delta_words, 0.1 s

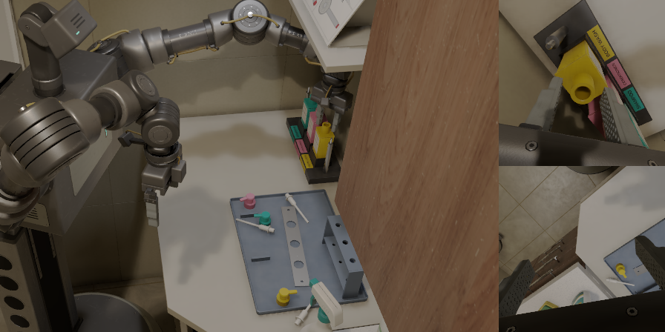R -121 959 941, 0 100 0, 24 0 97, 110. L 300 1155 1480, 0 100 0, -81 0 58, 42. Base. Camera 1327, 4 67 74, 100 -6 0

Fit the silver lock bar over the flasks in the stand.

R left 1 tipaway 0 L left 8 up 33 near 25 ccw 3 B500500500
